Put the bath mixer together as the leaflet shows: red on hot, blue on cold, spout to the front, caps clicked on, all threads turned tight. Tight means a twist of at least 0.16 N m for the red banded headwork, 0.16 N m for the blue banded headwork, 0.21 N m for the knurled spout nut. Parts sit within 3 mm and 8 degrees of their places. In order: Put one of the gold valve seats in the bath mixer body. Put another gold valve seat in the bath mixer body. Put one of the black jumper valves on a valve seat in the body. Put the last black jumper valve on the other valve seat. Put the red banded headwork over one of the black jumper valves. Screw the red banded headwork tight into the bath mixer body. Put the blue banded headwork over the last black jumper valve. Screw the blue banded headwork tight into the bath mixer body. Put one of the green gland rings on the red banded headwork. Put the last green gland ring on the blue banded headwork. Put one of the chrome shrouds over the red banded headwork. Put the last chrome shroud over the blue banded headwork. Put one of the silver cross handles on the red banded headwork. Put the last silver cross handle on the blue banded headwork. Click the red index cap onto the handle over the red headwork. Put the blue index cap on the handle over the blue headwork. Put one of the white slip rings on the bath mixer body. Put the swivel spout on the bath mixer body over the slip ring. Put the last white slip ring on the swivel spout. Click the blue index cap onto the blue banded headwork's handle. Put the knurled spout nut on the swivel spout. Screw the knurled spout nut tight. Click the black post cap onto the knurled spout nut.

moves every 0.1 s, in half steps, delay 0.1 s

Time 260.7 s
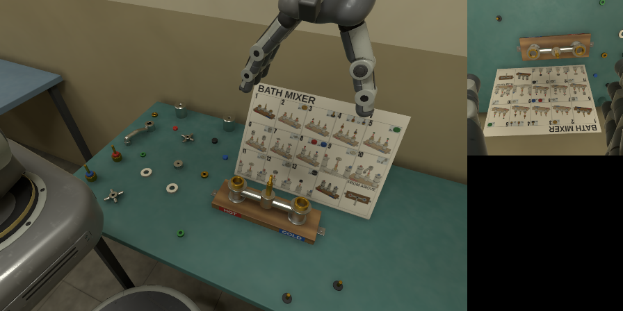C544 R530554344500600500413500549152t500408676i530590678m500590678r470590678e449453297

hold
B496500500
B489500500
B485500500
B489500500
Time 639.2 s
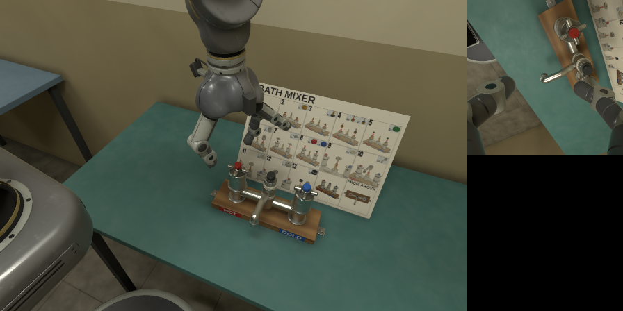C544 R500591350504600503579495561071t500451675i530624657m500546676r470625657e443453304

done
